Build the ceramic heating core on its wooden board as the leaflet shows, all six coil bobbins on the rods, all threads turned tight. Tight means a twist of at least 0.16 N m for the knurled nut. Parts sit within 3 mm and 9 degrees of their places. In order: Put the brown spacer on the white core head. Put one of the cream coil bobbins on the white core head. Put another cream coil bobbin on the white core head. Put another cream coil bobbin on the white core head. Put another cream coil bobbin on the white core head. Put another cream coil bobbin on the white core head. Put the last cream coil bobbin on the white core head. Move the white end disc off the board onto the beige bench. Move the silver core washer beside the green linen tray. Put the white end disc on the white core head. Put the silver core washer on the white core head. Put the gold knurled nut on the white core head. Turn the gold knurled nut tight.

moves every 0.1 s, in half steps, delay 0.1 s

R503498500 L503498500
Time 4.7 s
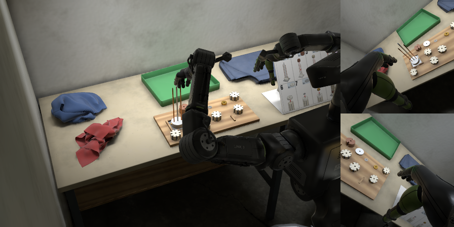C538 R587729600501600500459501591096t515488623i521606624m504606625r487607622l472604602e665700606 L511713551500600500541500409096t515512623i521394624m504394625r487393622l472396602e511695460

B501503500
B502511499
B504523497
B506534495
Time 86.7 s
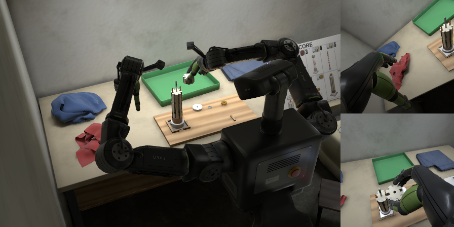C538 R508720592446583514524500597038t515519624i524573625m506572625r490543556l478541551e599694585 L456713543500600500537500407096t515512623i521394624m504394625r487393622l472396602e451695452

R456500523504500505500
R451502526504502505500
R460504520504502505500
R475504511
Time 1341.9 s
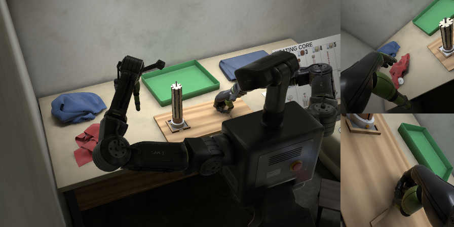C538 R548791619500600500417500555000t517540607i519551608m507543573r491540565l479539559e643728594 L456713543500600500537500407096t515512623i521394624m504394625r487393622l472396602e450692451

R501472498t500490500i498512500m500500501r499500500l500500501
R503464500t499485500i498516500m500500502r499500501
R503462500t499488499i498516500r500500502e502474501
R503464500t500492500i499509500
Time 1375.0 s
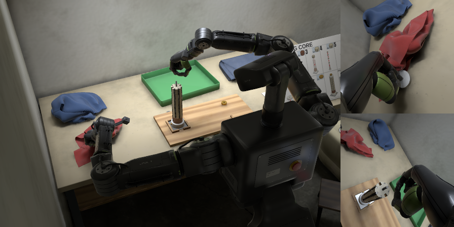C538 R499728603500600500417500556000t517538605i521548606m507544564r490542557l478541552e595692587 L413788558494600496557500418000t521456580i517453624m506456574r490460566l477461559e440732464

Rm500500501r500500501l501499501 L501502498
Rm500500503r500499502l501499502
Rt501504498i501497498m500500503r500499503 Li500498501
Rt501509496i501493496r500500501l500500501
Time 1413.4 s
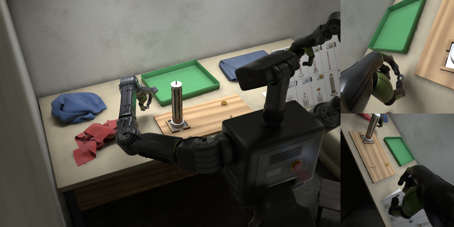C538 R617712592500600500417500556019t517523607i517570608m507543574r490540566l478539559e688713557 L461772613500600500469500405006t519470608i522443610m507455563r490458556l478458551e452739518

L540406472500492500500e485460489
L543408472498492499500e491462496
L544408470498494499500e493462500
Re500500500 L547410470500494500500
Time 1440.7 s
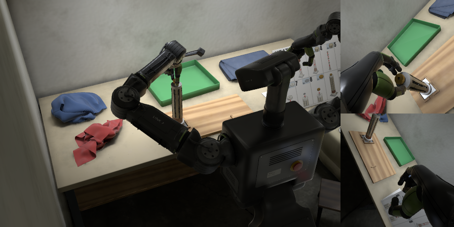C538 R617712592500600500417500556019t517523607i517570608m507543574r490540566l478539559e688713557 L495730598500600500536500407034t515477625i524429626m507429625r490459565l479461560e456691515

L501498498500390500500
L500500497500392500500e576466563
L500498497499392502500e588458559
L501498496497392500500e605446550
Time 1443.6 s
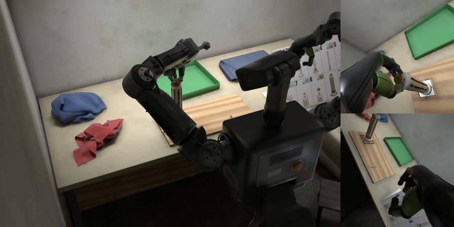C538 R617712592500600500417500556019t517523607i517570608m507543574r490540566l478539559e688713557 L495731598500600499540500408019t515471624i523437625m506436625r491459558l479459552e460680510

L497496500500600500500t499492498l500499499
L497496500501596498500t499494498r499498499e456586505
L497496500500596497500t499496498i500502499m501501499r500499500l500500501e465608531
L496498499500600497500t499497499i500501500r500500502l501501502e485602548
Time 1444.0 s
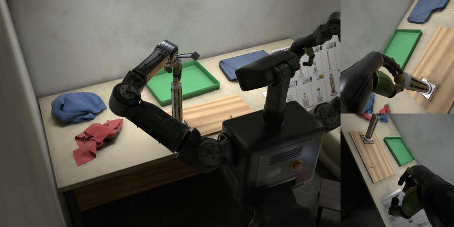C538 R617712592500600500417500556019t517523607i517570608m507543574r490540566l478539559e688713557 L495730598499600500476500403020t515470624i524437625m506435625r490458557l478458551e453691508

L496498499498604499500r500501503l501501503
L498498499498606499500t499493498i499504499m500502499
L501498498500596497500t500490497i499507498m499504499r500499500l500500499
L501500496498576496500r500499498
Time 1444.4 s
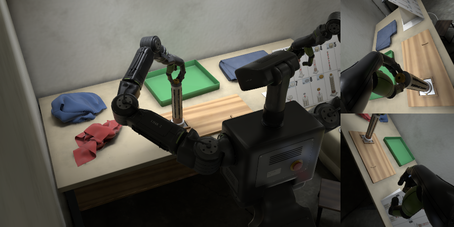C538 R617712592500600500417500556019t517523607i517570608m507543574r490540566l478539559e688713557 L495730598499600501411499454020t514470624i524435626m507436624r490459560l479459554e455707523

L501498496498550499500t501490498
L501498496t501492498r500499498l500499498
Lt501494499i498506499m500501500r500499498
hold
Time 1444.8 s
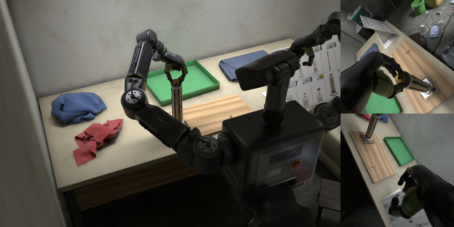C538 R617712592500600500417500556019t517523607i517570608m507543574r490540566l478539559e688713557 L495730598500600500402500482019t514470624i524436626m506437624r490457557l478459552e459708528

Lt501495499i499505499r499500500l501500500
Lt501497500i500503499r500500501l500500501
Lt500499500i501500500m500501500
L498498496500488500500t500502500i500498500m500498500
L498498496500468500500t500504500i500495500m500495500
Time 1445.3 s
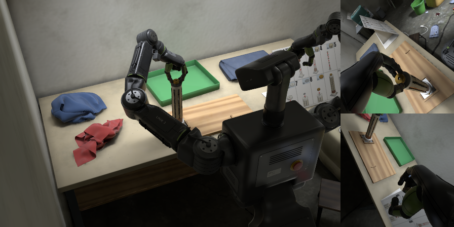C538 R617712592500600500417500556019t517523607i517570608m507543574r490540566l478539559e688713557 L495730598500600500402500480021t513472624i524435626m506437625r490457557l478458552e459708528

L498500496500440500500t501506500i500492500m500493500r500501501l500501501e465492452
L498498499500412500500i500494499r500502504l501502503
L498498499502400501500i500498500r500500504l501503504
L500498497503398500500t501501500r500501505l501501505
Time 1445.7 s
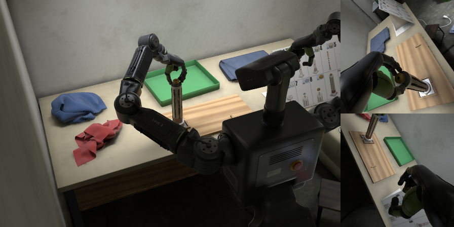C538 R617712592500600500417500556019t517523607i517570608m507543574r490540566l478539559e688713557 L495730598499600499424499435033t514477624i524428625m506430625r490459560l478460554e451705516

L501498498503400500500t501500500i500501500r500501505e490460460
L501496498501400498500l500500503
L501496498501400498500
L501500498501398498500m501499500r500500501e531450515
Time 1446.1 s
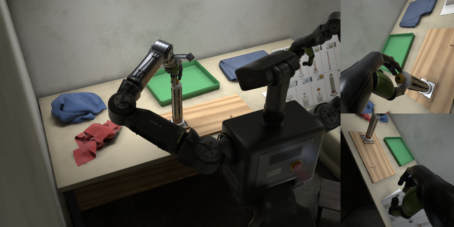C538 R617712592500600500417500556019t517523607i517570608m507543574r490540566l478539559e689713557 L495730598500600499489499401033t515477624i524429625m506430625r490460565l478461558e451696511

L500498500501394498500
L498498499500392500500l501500501
L500498497500390500500e569454558
L500498497500390500500
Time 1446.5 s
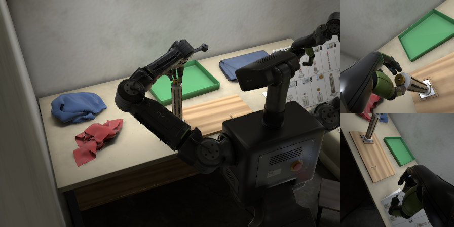C538 R617712592500600500417500556019t517523607i517570608m507543574r490540566l478539559e688713557 L495730598501600500554500416034t515477624i524429625m507429625r490459566l478461559e459688517

L501498498499392502500e587460561
L502500497497392500500e604448551
L501498496498390499500e607456546
L499496494500392500500
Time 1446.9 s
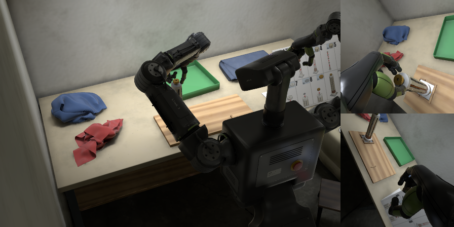C538 R617712592500600500417500556019t517523607i517570608m507543574r490540566l478539559e688713557 L495731598500600500600500492034t515477624i524429625m507429625r490459566l479461560e483677531

L501496496500398500500e573520553
L498502496498418499500
L500500497498442499500
L500496497500470500500
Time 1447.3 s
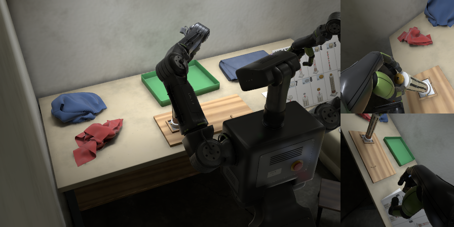C538 R617712592500600500417500556019t517523607i517570608m507543574r490540566l478539559e688713557 L495731598500600500582500557034t515477624i524429625m507429625r490459566l479461560e496679540

hold
hold
hold
Lt500495500i500505500m500504500
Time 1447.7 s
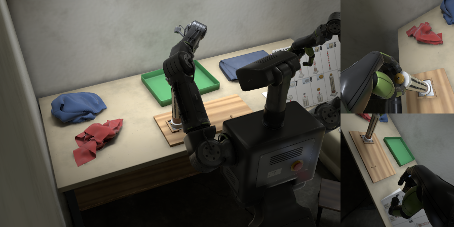C538 R617712592500600500417500556019t517523607i517570608m507543574r490540566l478539559e688713557 L495730598500600500577500564034t515477624i524429625m507429625r490459566l479461560e498679540

L500498497
Lt500495500i500505500m500504500
L500498497500506500500t500496500i500504500m500504500
L498498496500524500500i499502500m500501500e497482488
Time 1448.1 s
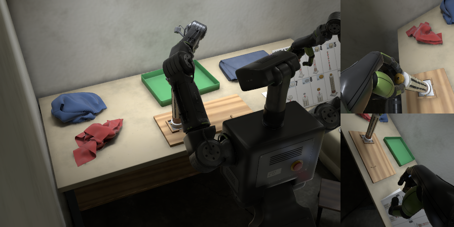C538 R617712592500600500417500556019t517523607i517570608m507543574r490540566l478539559e688713557 L495730598500600500578500563024t515472624i524434625m507433625r490459566l479461560e498679540

L498498496500544500500t501487496i499507498m499506498r500500498l500500498
L498498496502572501500t501482494i498509497m499507497r500500497l500500497
L497498498500596500500t501485496i499507498m499506498
L497498498500608500500t500485495i499508497m500506498r500500497l501500497
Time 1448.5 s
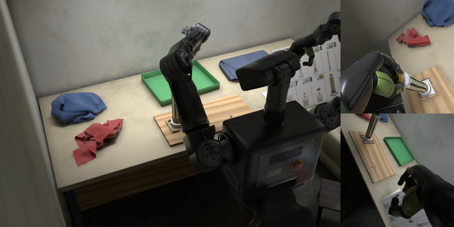C538 R617712592500600500417500556019t517523607i517570608m507543574r490540566l478539559e688713557 L495730598500600500597500526018t516469624i523437625m506436624r490459564l479461558e491672532

L497498498501608498500t500484495i499509497m500507498r500500497
L498496499501608498500l501499498
L497496500500608500500t500485495i499508498m500505498r500500497l500500498
L497496500502608501500t500486496i499507499l500500498
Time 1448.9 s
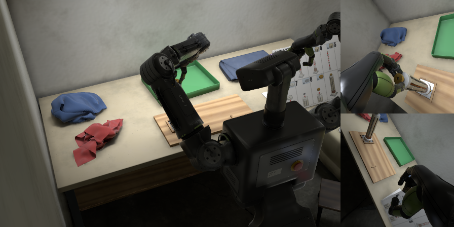C538 R617712592500600500417500556019t517523607i517570608m507543574r490540566l478539559e688713557 L495731598500600499585500448018t516470624i524437625m506436624r490460561l479460555e473672518

L497496498501608498500t500487497i499506499m500504499r500499497l500500498e415542443
L497496498501606498500t500489497l500499498
L497498498501602498500t499491497i499504498m500502499r499499498
L497498500501600498500t499494498i499503499m500501499r499499498l500499499
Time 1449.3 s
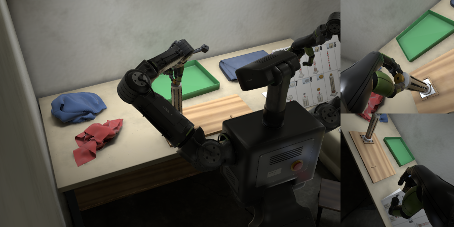C538 R617712592500600500417500556019t517523607i517570608m507543574r490540566l478539559e688713557 L495730597499600499522500402019t516470624i524437625m506436625r490459558l479460552e457683508

L497496500501596498500t499495499i500502499l500499499e456584505
L497496500501596498500t499494499r500499500l500499500e469602529
L496496499498600499500t499490497i500505498m500503499e487598548
L496498499498604499500t499489497i499505499r500499500
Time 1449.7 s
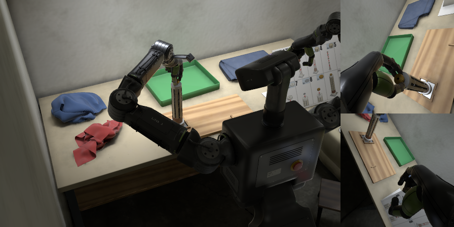C538 R617712592500600500417500556019t517523607i517570608m507543574r490540566l478539559e688713557 L495730598499600500451500413020t515471624i524437625m506435624r490458557l478459552e451702513

L498498499498608499500i499506499m500504499r500499499l500500499
L500498497500596497500
L501498496498576496500
L501498496497548498500t499491498
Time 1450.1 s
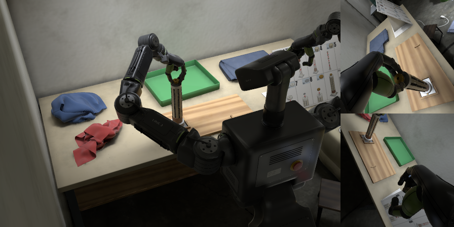C538 R617712592500600500417500556019t517523607i517570608m507543574r490540566l478539559e688713557 L495730598500600501406500467019t515470624i524437626m506435625r490457556l478459551e457708526

L501498498498522499500t499493498i499505498m501503499
Lt499494499i499504499
Lt499495499i499503499m500501500r500500501l501500501
Lm500501500
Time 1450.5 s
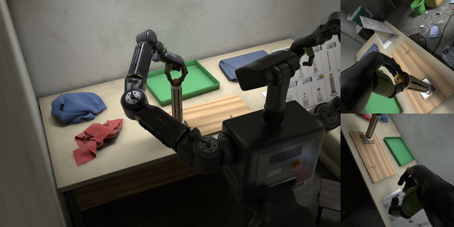C538 R617712592500600500417500556019t517523607i517570608m507543574r490540566l478539559e688713557 L495730598500600501402500482020t515471625i524437625m507436625r490457556l478459551e459708528

L500498497t499495499i499502500r500501502l501500502
Lt499498500i500501500m500501500r500500501l500500501
Lt500499500i501500500m500501500r500500499l500500499
L498498499500488500500t500502500i500498500m500498500
L498498499500466500500t500504500i500496500m500496500l500500499e480494473
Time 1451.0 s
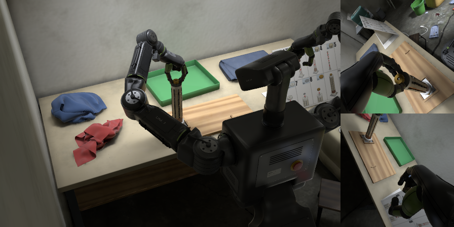C538 R617712592500600500417500556019t517523607i517570608m507543574r490540566l478539559e688713557 L495730598500600500402500481021t515472625i524437626m506435625r490457557l478459552e459708528

L500498497499438502500t500506500i500492500m500493500r500501502l500501501
L498498496500412500500t500505499i500493499m500495500l500501503
L498496496503400500500i500496499r500502506
L498496496503398500500t500501500i500499500r500501504l501501506e476466445
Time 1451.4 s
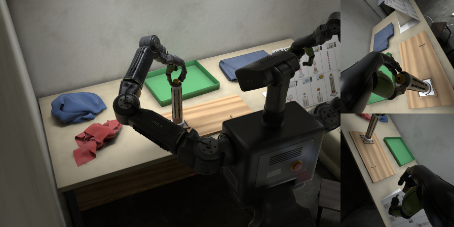C538 R617712592500600500417500556019t517523607i517570608m507543574r490540566l478539559e688713557 L495730598499600500431499428034t515478624i524429625m506429625r490459559l478460553e451705516

L501498498500400500500
L501498498501402498500r500500502l500500503
L501500498501400498500t500499500r500500502l500500502
L501498498501396498500r500500502e531446515
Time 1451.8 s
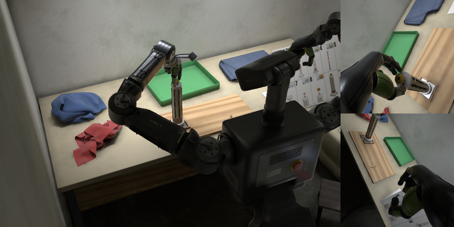C538 R617712592500600500417500556019t517523607i517570608m507543574r490540566l478539559e688713557 L495730598500600500498500400034t515478625i524429625m506429625r490459563l478460558e451697511

L500498500500394500500r500500502
L498498499500390500500r500500502
L500498497500390500500e567456557
L500498497500392500500
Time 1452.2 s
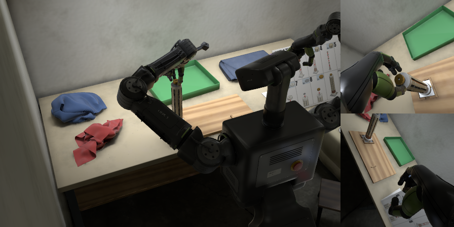C538 R617712592500600500417500556019t517523607i517570608m507543574r490540566l478539559e688713557 L495731598501600500570500429034t515477625i524429625m506429625r490459565l478461559e463686520

L501498498499392502500e587460561
L502500497497392500500e607446551
L501498496498390499500e607456546
L501496496500390500500
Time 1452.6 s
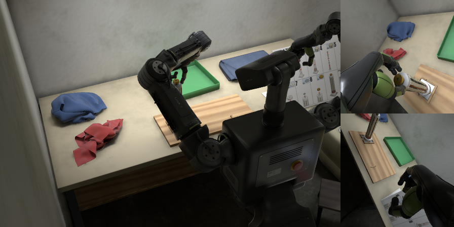C538 R617712592500600500417500556019t517523607i517570608m507543574r490540566l478539559e688713557 L495731598500600500600500502034t515477625i524429625m506429625r490459566l478461559e483677531

L501496496500398500500e573518553
L498502496498418499500e568512540
L498498496500442500500
L501494496500470500500
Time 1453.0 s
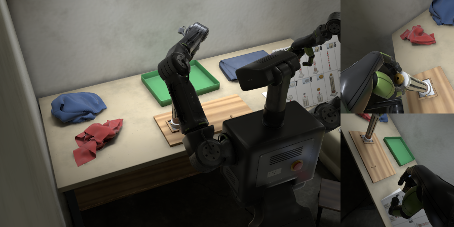C538 R617712592500600500417500556019t517523607i517570608m507543574r490540566l478539559e688713557 L495730598500600500580500560034t515477625i524429625m506429625r490459566l478461559e496679540

hold
L500498497500500500500
hold
hold
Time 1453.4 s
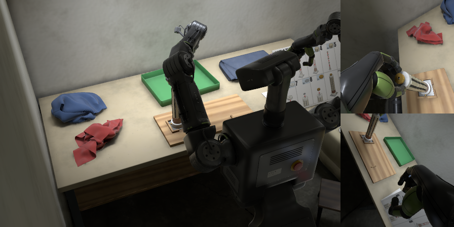C538 R617712592500600500417500556019t517523607i517570608m507543574r490540566l478539559e688713557 L495730598500600500577500564034t515477625i524429625m506429625r490459566l478461559e498679540

Lt500498500i500502500m500501500
Lt500494500i500505500m500505500
Li500506500
Lt500495500i500506500m500505500
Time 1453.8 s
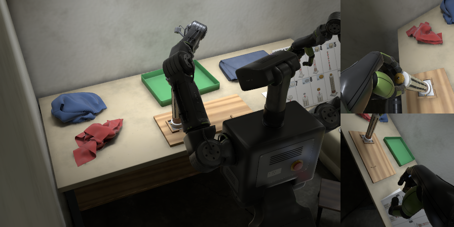C538 R617712592500600500417500556019t517523607i517570608m507543574r490540566l478539559e688713557 L495730598500600500577500564026t515473625i524433626m506433625r490459566l478461559e498679540

L497498498500506500500t500497499i499502499m500501499
L497498498500524500500t501488496i499506498m500505498r500500499l501500499e498482486
L498498499500544500500t501482494i498508497m499508497r500500497l501500497
L498498496502572501500t502479493i499510497m499510497
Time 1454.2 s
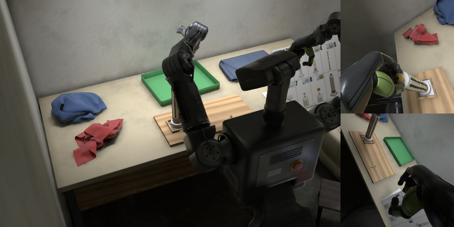C538 R617712592500600500417500556019t517523607i517570608m507543574r490540566l478539559e688713557 L495730598500600499587500549019t516469624i524436625m506435624r490459565l479461558e497676537

L497498498502596501500t502477492i498512497m499511496r500500497
L497498498500606500500m500510496r500500497l500500498e427480441
L497498498500608500500t501479492i499510497l500500498
L496498499501608498500t501481493i499508497m501507497r500500497l500499498
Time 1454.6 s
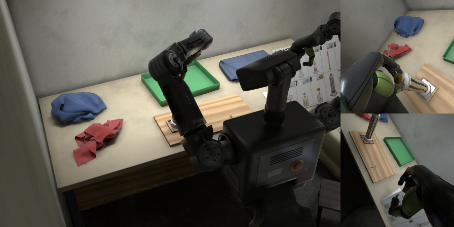C538 R617712592500600500417500556019t517523607i517570608m507543574r490540566l478539559e688713557 L495731598499600500597501475018t516469624i523437625m505437624r490460561l479461555e482671525

L497498500501608498500t500484495i499506498m500506498r500500497l501499498
L498496499500606500500t500486496i499505498m500505498l500499498e418526440
L497496498500606500500t500488497i499505499m500504499r500499498l500499498
L497498498500604500500r499499498e428548452
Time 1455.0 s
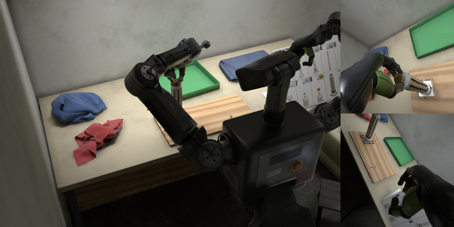C538 R617712592500600500417500556019t517523607i517570608m507543574r490540566l478539559e688713557 L495731598499600499549500413019t515470624i524436625m506436624r490459558l479459553e464677512

L496498499501600498500t500489497i499505499l500499498
L497498500500596497500t499490497i499504499m500504499r499499499
L497496500500594497500t499491498m500503499e455584504
L497496500498596499500t499492498i500503499r500498499e467602528
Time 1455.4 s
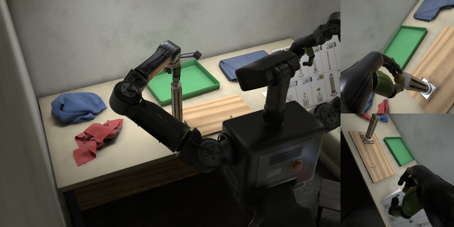C538 R617712592500600500417500556019t517523607i517570608m507543574r490540566l478539559e688713557 L495730598499600500478500402019t515470624i523436625m506435625r490458556l478458551e452691508

L496498499498600499500t499493498e484600545
L497498498500602497500i500502499m500502499
L500498497500606497500t499494498
L500498497498598499500t499494498i499503499m500503498
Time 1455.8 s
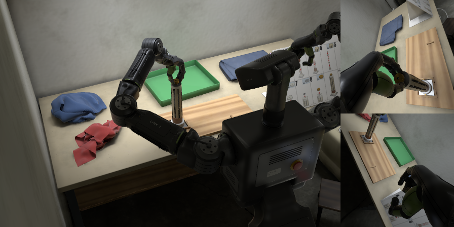C538 R617712592500600500417500556019t517523607i517570608m507543574r490540566l478539559e689713557 L494730598499600501417499444020t515470624i524435625m506435625r490457556l478458551e453706519

L501498498497578498500t499491498i499505499m500505498
L502496497497552498500t500488497i499506499m500506498
L501496496498524499500t500486496i499507498m500507498
L501496496498508499500m500506498
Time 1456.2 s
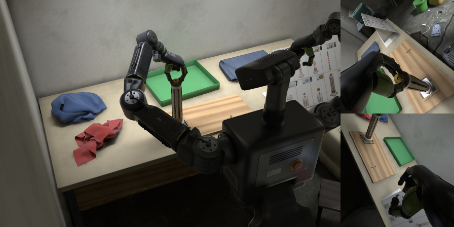C538 R617712592500600500417500556019t517523607i517570608m507543574r490540566l478539559e689713557 L495730598499600501402500481019t515469624i524436625m506435625r490457556l478458551e459708528

Lt500488496i499507498
Lt499489497i499506499
Lt499490497i499505499m500505498
Lt500494499i500503499m500503499
L500496497500498500500t500499500i500500499m500501500
L500498497500488500500t500502500i500498500m500498500
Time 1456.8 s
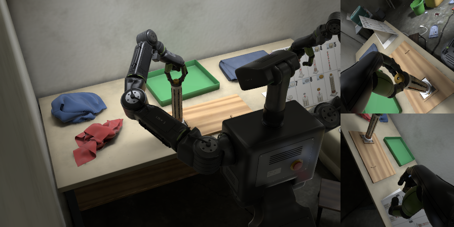C538 R617712592500600500417500556019t517523607i517570608m507543574r490540566l478539559e689713556 L495730598500600500402500482020t515470624i524436625m506436625r490457556l478458551e459708528

L500498497500468500500t500503500i500496500m500496500
L498498499500442500500t500506499i500494500m500493500r500501502l500501501e469492455
L497498498500416500500t500506499i500495500m500495500r500502504l500501504
L498498496500400500500t500504500r500503505l501502506
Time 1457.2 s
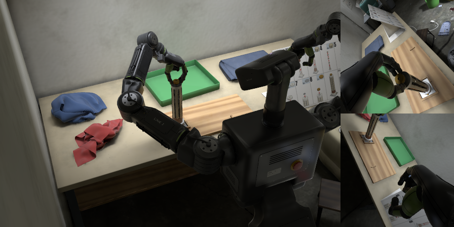C538 R617712592500600500417500556019t517523607i517570608m507543574r490540566l478539559e689713557 L495730598500600500409499459027t515474624i524432625m506432625r490457556l478458551e455707523

L500498497503398500500r500501506l500500504
L501498498503400500500l500500502e490460460
L501498498501400498500r500499503l500500502
L501498498501400498500r500500502
